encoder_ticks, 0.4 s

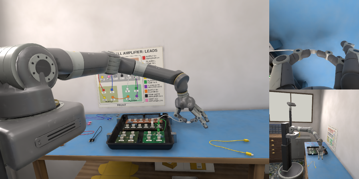R joints -12 88 -68 67 -78 -67 -123, 759 -268 45, 20 -14 -97, -7 -99 13, 17, tips 0 -23 158, 30 95 176, 0 17 161, -30 95 176. Torso joints 890. Base. Camera -128 -424 437, 85 50 -19, 49 -87 -8
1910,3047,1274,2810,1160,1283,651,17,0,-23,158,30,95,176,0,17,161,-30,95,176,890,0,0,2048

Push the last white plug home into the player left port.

1947,3072,1297,2785,1197,1296,487,2,0,-18,156,30,95,176,0,9,156,-30,95,176,889,0,0,2048
